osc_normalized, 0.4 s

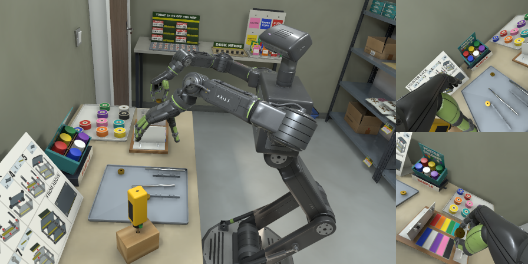R 538 -159 1028, -4 25 -97, 99 13 -1, 12, tips 15 27 124, 15 63 125, 7 45 63, -10 42 56, -22 42 51. L 449 331 1127, 1 0 -100, -100 -1 -1, 96, tips 15 12 123, 21 -106 124, 4 -106 125, -13 -107 122, -28 -104 102. Base. Camera 303 1178 1652, 2 -87 -50, -99 -8 9

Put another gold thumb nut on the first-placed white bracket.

[0.075, -0.398, -0.371, 0.005, 0.004, 0.027, 1.00, 0.000, 0.000, 0.000, 0.000, 0.000, 0.000, 0.000, 0.000, 0.000, 0.000, 0.000, 0.000, 0.000, 0.000, 0.000, 0.000, -0.004, 0.001, 0.000, 0.000, 0.000, -1.00, 0.000, 0.000, 0.000, 0.000, 0.000, 0.000, 0.000, 0.000, 0.000, 0.000, 0.000, 0.000, 0.000, 0.000, 0.000, 0.000, 0.000, 0.000]
